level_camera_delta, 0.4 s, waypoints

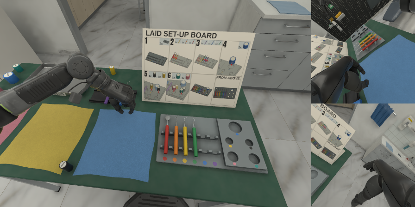R 492 252 270, 0 100 0, 10 0 100, 96, tips 15 -12 123, 21 106 124, 4 106 125, -13 107 122, -28 104 102. L -118 452 322, 0 100 0, -100 0 9, 9, tips 15 -30 124, 15 -64 126, 6 -43 74, -10 -40 66, -22 -39 60. Base. Head 6 49. Camera 517, 0 78 62, 100 1 0

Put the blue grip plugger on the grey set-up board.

R499500500 L467501576500501500499t500500500i500501500m500500500l500500500 B500500500 E501500
